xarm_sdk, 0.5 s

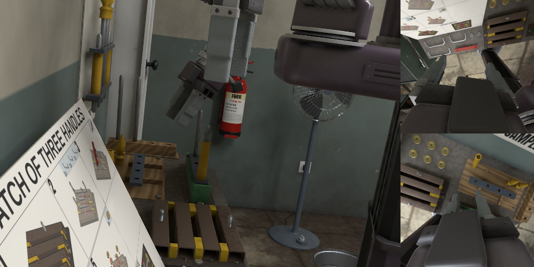R 350 28 182, 38 28 -88, 77 -62 14, 40. L 164 410 336, 1 0 -100, 0 -100 0, 94. Camera 33 987 386, 25 -94 -23, -95 -29 13
right.set_servo_cartesian([350.4, 27.8, 182.4, 171.2, -26.5, 55.4])
right.set_gripper_position(359)
left.set_servo_cartesian([164.1, 409.7, 336.3, -179.8, -0.5, 0.0])
left.set_gripper_position(850)

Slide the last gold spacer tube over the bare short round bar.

right.set_servo_cartesian([441.6, 66.2, 131.2, 178.0, -29.3, 41.0])
left.set_servo_cartesian([164.6, 409.2, 336.4, -179.8, -0.5, 0.0])
